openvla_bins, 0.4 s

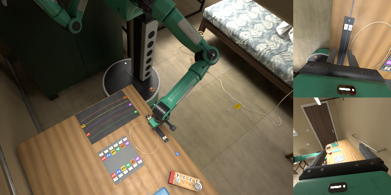R -499 -393 759, 38 84 -38, -92 32 -21, 110. L 63 169 1120, -5 50 87, -81 49 -32, 38. Camera 1832, 6 -50 -86

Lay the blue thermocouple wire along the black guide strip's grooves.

128 128 128 128 128 128 255 119 91 96 111 139 122 88
